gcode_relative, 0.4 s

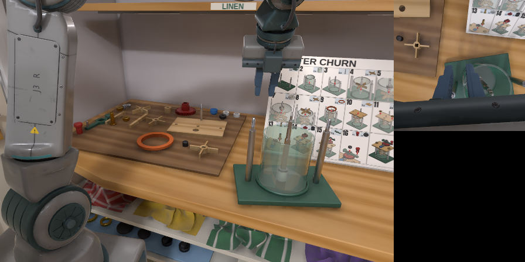R 340 -374 227, 41 2 -91, 6 -100 0, 19. Base. Camera -259 -333 390, 89 17 -42, 19 -98 0

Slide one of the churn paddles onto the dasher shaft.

G91 G1 X28.7 Y38.1 Z-37.4 A-0.7 B5.8 C-2.2 S18.9
